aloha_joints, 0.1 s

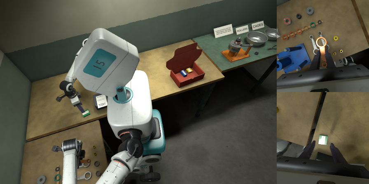R joints 110 40 -120 108 -79 70 -144, 437 -190 896, -1 0 -100, 42 -91 0, 66. L joints 124 55 -121 136 -90 73 -103, 368 211 952, 21 0 -98, 0 -100 0, 21. Torso joints 354. Base. Camera -22 464 1895, 2 -60 -80, -100 7 -7
[2.158, 0.965, -2.105, 2.369, -1.573, 1.266, -1.796, 0.16, 1.924, 0.704, -2.098, 1.878, -1.383, 1.223, -2.513, 0.51, 0.354, 0.000, 0.000, 0.000]

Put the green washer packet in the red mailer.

[2.160, 0.966, -2.104, 2.369, -1.572, 1.267, -1.796, 0.13, 1.913, 0.707, -2.105, 1.886, -1.406, 1.206, -2.506, 0.64, 0.354, 0.000, 0.000, 0.000]
